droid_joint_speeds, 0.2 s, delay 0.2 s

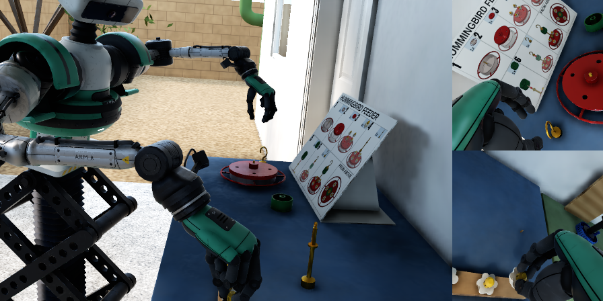R joints 60 70 -46 78 71 -54 10, 609 -495 82, 7 1 -100, 99 -9 7, 7, tips 16 34 125, 24 56 125, 6 55 126, -10 40 60, -21 40 54. L joints 72 97 -56 115 96 -57 -1, 464 384 165, 1 0 -100, -94 35 -1, 34, tips 15 -22 125, 23 -71 126, 6 -72 126, -10 -40 66, -21 -39 60. Torso joints 216. Base. Camera 729 -1071 463, -24 93 -27, 96 26 7

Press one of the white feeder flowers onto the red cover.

[0.09, -0.06, 0.05, 0.72, -0.31, -0.42, 0.65, 1.00, 0.000, 0.005, 0.000, 0.000, 0.000, 0.000, 0.000, 0.000, 0.000, 0.000, 0.003, -0.005, -0.002, 0.004, -0.005, 0.00, 0.00, 0.00, 0.00, -0.01, 0.00, 0.00, 0.65, 0.000, 0.000, 0.000, 0.000, 0.000, 0.000, 0.000, 0.000, 0.000, 0.000, 0.000, 0.000, 0.000, 0.000, 0.000, 0.000, 0.000, 0.000, 0.00]
